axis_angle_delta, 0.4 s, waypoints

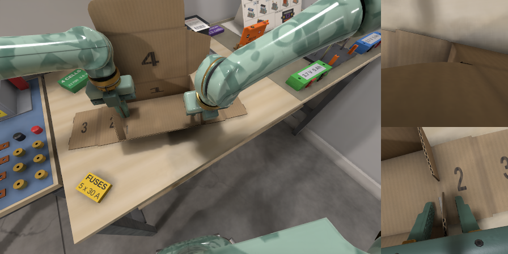R 509 -117 32, 45 1 -90, 1 -100 0, 35. L 566 115 15, 0 0 -100, 1 -100 0, 3. Base. Camera 204 -16 409, 55 -13 -82, -22 -98 0

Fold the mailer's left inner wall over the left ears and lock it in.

right position: 2.4 0.0 -1.0; rotation: -0.16 0.97 0.21 0.2
left position: 0.2 0.0 -1.2; rotation: -0.17 0.82 -0.55 0.3; gripper: 0.5
base: 0.0 0.0 0.0
